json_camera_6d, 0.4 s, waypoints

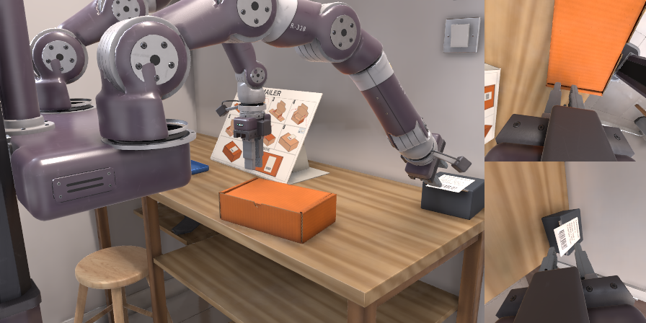R 447 27 1014, 58 38 72, 38 -91 18, 36. L 29 5 1127, 3 96 27, -63 22 -74, 19. Base. Camera 428, -3 -96 -26
{"right": {"position": [0.447, 0.027, 1.014], "rotation": [-0.721, -0.170, 0.672, 0.379, -0.908, 0.178], "gripper": 0.036}, "left": {"position": [0.029, 0.005, 1.127], "rotation": [0.776, 0.146, -0.613, -0.630, 0.225, -0.744], "gripper": 0.019}, "base": [0.000, 0.000, 0.000]}

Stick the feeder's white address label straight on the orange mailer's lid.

{"right": {"position": [0.476, 0.049, 1.045], "rotation": [-0.721, -0.169, 0.672, 0.379, -0.908, 0.178], "gripper": 0.036}, "left": {"position": [0.029, 0.005, 1.127], "rotation": [0.776, 0.146, -0.613, -0.629, 0.225, -0.744], "gripper": 0.019}, "base": [0.000, 0.000, 0.000]}
